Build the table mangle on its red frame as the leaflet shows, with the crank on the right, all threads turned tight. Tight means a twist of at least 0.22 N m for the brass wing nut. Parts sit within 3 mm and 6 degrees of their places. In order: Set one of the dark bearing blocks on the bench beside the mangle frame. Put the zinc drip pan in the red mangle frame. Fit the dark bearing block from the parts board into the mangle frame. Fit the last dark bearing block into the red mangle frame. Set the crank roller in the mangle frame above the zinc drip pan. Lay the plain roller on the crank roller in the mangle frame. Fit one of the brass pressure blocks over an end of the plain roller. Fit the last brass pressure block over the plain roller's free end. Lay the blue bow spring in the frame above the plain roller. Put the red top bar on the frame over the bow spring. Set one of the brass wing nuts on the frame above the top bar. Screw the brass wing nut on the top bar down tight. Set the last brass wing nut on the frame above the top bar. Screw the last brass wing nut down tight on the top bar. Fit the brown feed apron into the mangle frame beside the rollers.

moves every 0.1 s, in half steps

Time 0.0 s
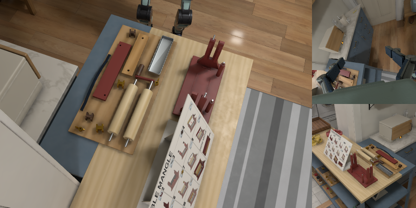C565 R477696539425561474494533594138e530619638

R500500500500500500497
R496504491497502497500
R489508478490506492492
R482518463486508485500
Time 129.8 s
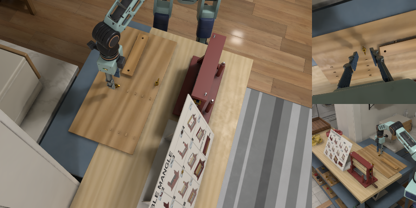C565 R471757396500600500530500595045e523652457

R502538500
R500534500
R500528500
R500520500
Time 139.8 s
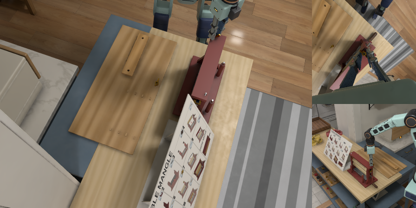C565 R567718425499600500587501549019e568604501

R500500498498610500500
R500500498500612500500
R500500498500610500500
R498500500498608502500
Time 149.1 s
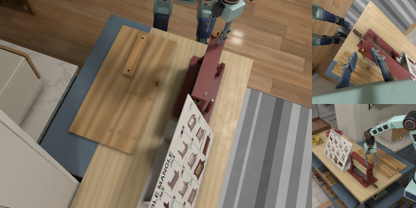C565 R567718425499600500563501423052e573604501

R500500500502392500500
R500500500502392502500
R500500500500392500500
R500500500500388498500
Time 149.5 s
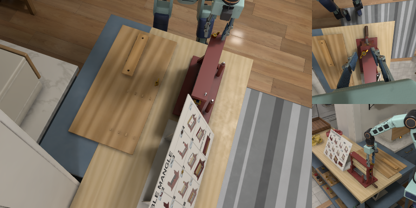C565 R567718425498600500599502483052e569604501

R500500500502388500500
R500500500502392500500e495498497
R500500500500392500500
R500500500500390500500
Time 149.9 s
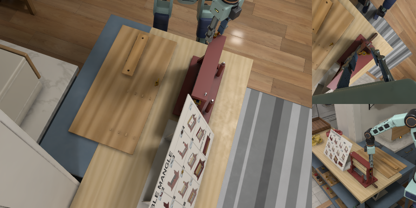C565 R567718425499600500578501562052e567603501

R500500500502394500467
R500500500502412500500
R500500500500444500500
R500498500500492500500
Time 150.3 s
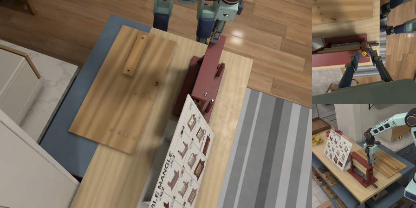C565 R567718425499600500515500599031e565603501

R500500500500538500500
R500500500498576500500
R500500500498598500500
R500500498500608500500
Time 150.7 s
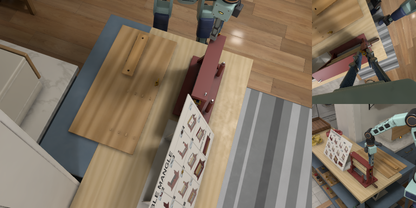C565 R567718425499600500560501580019e566603501

R500500498500608500500
R500500498498612500500
R500500498498612500500e519502502
R500500498498608500500
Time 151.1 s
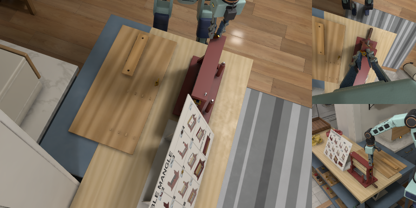C565 R567718425499600500598501519019e569604501

R500500498500610500500
R500500500500610500500
R500500500500608500500
R500500500498608500500
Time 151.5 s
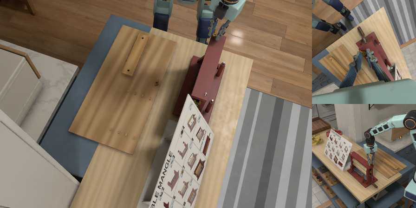C565 R567718425499600500574501433019e572604501

R500502500498612502500
R500502500500610500500e525506501
R500500500500602500500
R500500500500564500500
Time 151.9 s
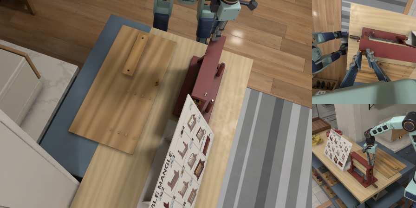C565 R567718425499600500510500401019e577605501

hold
hold
hold
R500500500500454500533
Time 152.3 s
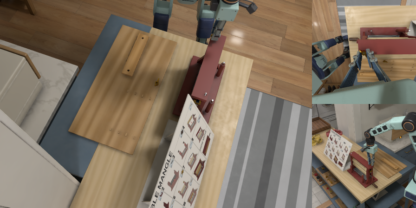C565 R567718425499600500492500400019e577605501

R500500500500408500500
R500500500500390500500
R500500500500390500500
R500500500502390500500
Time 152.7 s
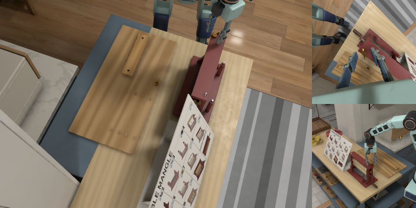C565 R567718425499600500563501423052e573604501

R500500500502392500500
R500500500500390500500
R500500500500390500500
R500500500502390500500
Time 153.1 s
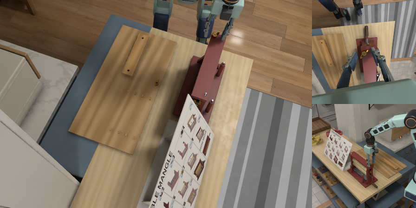C565 R567718425498600500599502484052e569604501

R502500500502390500500
R500500500502392500500
R500498500502390500500
R500500498500390498500e494498499
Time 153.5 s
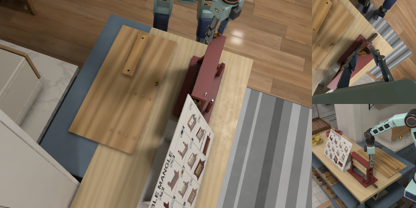C565 R567718425498600500571501570052e566604501

R500500500500394498467
R500500502500412500500
R500500500500440500500
R500500500500490500500
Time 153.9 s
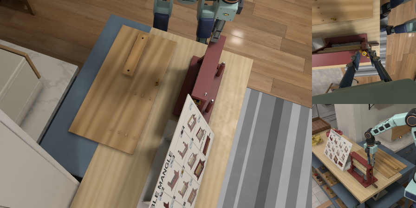C565 R567718425499600500518501598032e565603501

R500500500500538500500
R500500498500576500500
R500500498500600500500
R500500498498608500500
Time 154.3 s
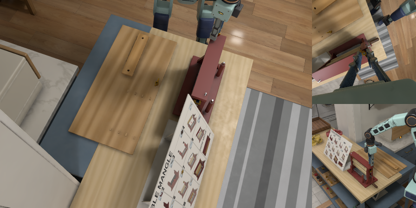C565 R567718425499600500560500580019e566604501

R500500498498610502500
R500500498500610500500
R500500498500610500500
R500500498498610500500
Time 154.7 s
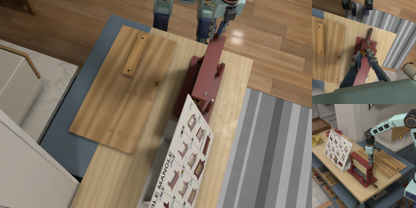C565 R567718425499600500598501519019e569604501

R500500500498608500500e521502503
R500500500498612500500
R500500500500610500500
R500500500500608500500
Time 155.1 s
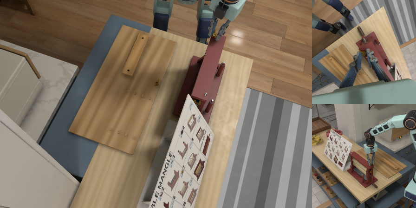C565 R567718425499600500574501432019e573604501

R500500500500610500500
R500500500498608502500
R500500500498602502500
R500500500500564500500
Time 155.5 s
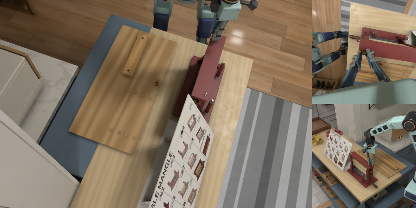C565 R567718425498600500510500401019e577605501

hold
hold
hold
R500500500500454500533
